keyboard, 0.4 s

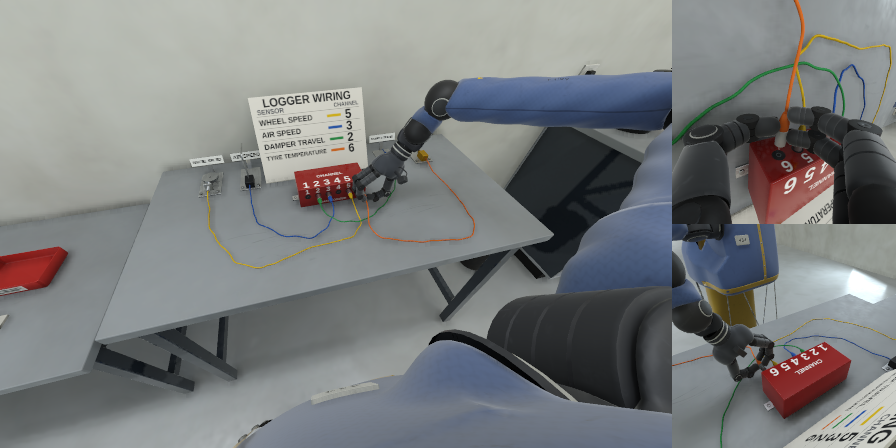R 91 537 599, -52 84 -14, -79 -54 -28, 7, tips 0 -16 158, 15 13 160, -15 13 160. Camera 1435, 0 74 67, 100 0 0

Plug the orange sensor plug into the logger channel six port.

> a4 f5 w1 x7
